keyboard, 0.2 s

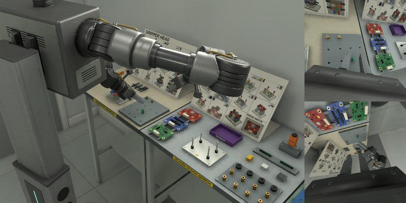R 85 667 1143, -46 71 54, -75 1 -66, 21. L -71 822 1285, 69 70 18, 37 -13 -92, 25. Base. Camera 1774, -1 54 84, 100 1 0

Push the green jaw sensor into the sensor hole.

L> d6 f12 s4 i5 e6 j1
